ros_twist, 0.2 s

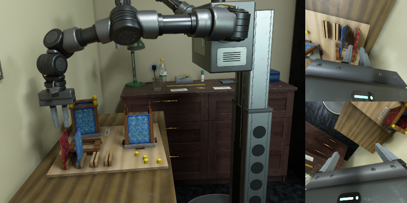R 467 -203 396, 0 0 -100, 71 71 0, 110. L 692 318 170, -1 0 -100, 100 -2 -1, 22. Base. Camera 414 1244 488, -5 -96 -27, -100 6 -5

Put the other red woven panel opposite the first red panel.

right_twist: {linear: {x: 0.000, y: 0.000, z: 0.000}, angular: {x: 0.00, y: 0.00, z: 0.00}}
right_gripper: {position: 0.110}
left_twist: {linear: {x: 0.000, y: -0.001, z: -0.033}, angular: {x: 0.00, y: 0.01, z: 0.04}}
left_gripper: {position: 0.022}
cmd_vel: {linear: {x: 0.000, y: 0.000}, angular: {z: 0.00}}
